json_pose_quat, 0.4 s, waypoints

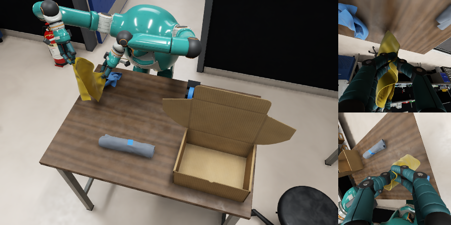R 522 -197 315, 35 35 -87, -30 -84 -45, 0, tips 0 -5 143, 12 0 143, -12 2 144. L 501 -66 232, 26 -48 -84, 93 35 9, 0, tips 0 3 146, 12 -4 146, -12 -5 147. Base. Camera 1321 470 1184, -58 -15 -80, -25 97 1
{"right": {"position": [0.522, -0.197, 0.315], "rotation": [0.212, -0.948, 0.190, -0.140], "gripper": 0.000, "thumb": [0.000, -0.005, 0.143], "index": [0.012, 0.000, 0.143], "middle": [-0.012, 0.002, 0.144]}, "left": {"position": [0.501, -0.066, 0.232], "rotation": [0.255, 0.555, 0.782, -0.125], "gripper": 0.000, "thumb": [0.000, 0.003, 0.146], "index": [0.012, -0.004, 0.146], "middle": [-0.012, -0.005, 0.147]}, "base": [0.000, 0.000, 0.000]}

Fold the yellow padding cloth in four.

{"right": {"position": [0.516, -0.213, 0.305], "rotation": [0.203, -0.926, 0.298, -0.113], "thumb": [0.000, 0.014, 0.131], "index": [0.012, -0.012, 0.137], "middle": [-0.012, -0.011, 0.137]}, "left": {"position": [0.500, -0.069, 0.237], "rotation": [0.230, 0.576, 0.778, -0.099], "thumb": [0.000, -0.024, 0.128], "index": [0.012, 0.015, 0.136], "middle": [-0.012, 0.017, 0.135]}}
